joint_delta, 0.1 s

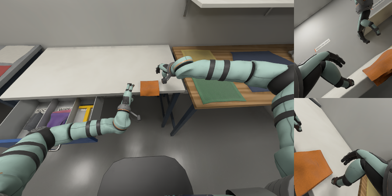R joints 85 59 -79 107 56 -56 81, 592 -109 914, 21 8 -97, 91 36 22, 52, tips 13 7 104, 17 71 105, 4 71 105. L joints 46 39 -72 112 -30 -85 130, 527 56 867, 84 -21 -50, -51 0 -86, 50, tips 12 -8 104, 18 -71 106, 3 -71 105. Torso joints 204. Base. Head -3 45. Camera 164 -4 1313, 57 -4 -82, -5 -100 1

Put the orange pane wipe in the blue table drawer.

R463551529566414454605501t500500500i500499500m500500500 L481435485477468439482507t500505500i499496500m500495500 B500500500
